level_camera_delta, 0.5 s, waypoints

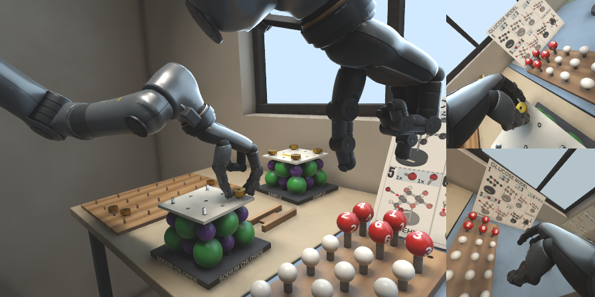R 162 85 332, 0 100 0, 97 0 22, 40, tips 17 8 124, 27 84 125, 6 44 75, -13 40 67. L 14 199 575, 0 100 -1, -93 0 -38, 24, tips 17 -27 124, 25 -68 125, 6 -68 124, -13 -40 65. Base. Camera 329, -2 20 98, 100 8 0

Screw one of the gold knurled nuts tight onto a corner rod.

R500500500500500500499t500500500i500500500m500500500r500500500 L500501500501438501480t502481494i500511498m500509497r500500499 B500500500
